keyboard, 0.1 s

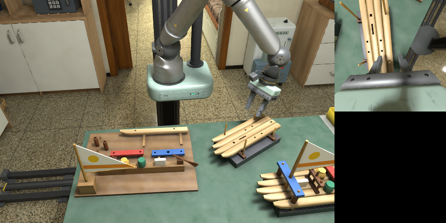R 325 666 795, -27 95 -17, -54 0 84, 46. Camera 780, -2 64 77, 100 3 0

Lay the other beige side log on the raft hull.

> a18 s2 e1
